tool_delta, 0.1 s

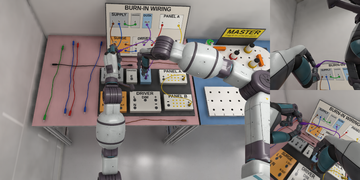R 110 957 562, -10 94 -33, -17 31 94, 28, tips 21 34 153, 34 82 154, 9 82 155. L -31 899 630, 17 42 89, 38 81 -45, 0, tips 28 -45 133, 27 -69 135, 9 -56 79. Base. Camera 1201, 7 91 41, 100 -7 0

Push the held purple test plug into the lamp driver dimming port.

R525497462510516522499t500500500i500500500m500500500 L500500500t499489495i502512493m500500500 B500500500
